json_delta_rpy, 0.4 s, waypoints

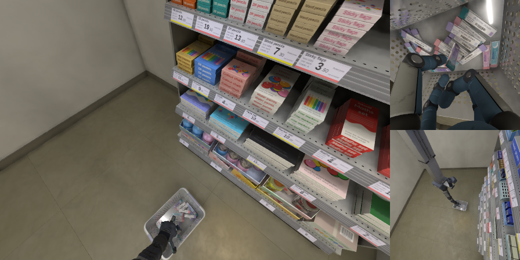R 76 80 98, 18 19 -97, -72 69 0, 45, tips 0 -31 146, -20 0 94, 0 30 147, -27 0 146. Base. Camera 230 62 1172, 23 47 -85, 90 -44 0

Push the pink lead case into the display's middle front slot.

{"arm": {"position": {"x": 0.0, "y": 0.0, "z": 3.0}, "grip": 0.31, "thumb": {"thumb_x": 0.0, "thumb_y": 0.5, "thumb_z": -0.1}, "index": {"index_x": 0.1, "index_y": 0.0, "index_z": 0.0}, "middle": {"middle_x": 0.0, "middle_y": 0.8, "middle_z": 0.0}, "ring": {"ring_x": -0.3, "ring_y": 0.0, "ring_z": 0.6}}, "base": {"forward": 0.1, "left": -0.1, "turn_left": 0.0}}
